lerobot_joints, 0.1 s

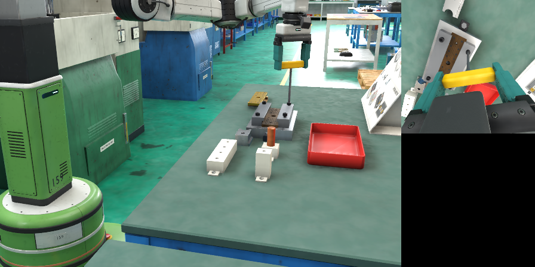R joints -62 82 76 97 -83 -105 -162, 789 109 184, 0 0 -100, 79 62 0, 83. Torso joints 393. Base. Camera 911 -1238 398, -28 91 -31, 96 29 -1
{"j1.pos": -61.6, "j2.pos": 81.7, "j3.pos": 76.1, "j4.pos": 96.9, "j5.pos": -83.3, "j6.pos": -104.8, "j7.pos": -161.5, "grip.pos": 88, "t1.pos": 392.7, "forward.pos": 0.0, "left.pos": 0.0, "turn_left.pos": 0.0}

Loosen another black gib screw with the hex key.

{"j1.pos": -61.6, "j2.pos": 82.2, "j3.pos": 75.9, "j4.pos": 96.9, "j5.pos": -83.7, "j6.pos": -105.0, "j7.pos": -142.5, "grip.pos": 78, "t1.pos": 392.9, "forward.pos": 0.0, "left.pos": 0.0, "turn_left.pos": 0.0}
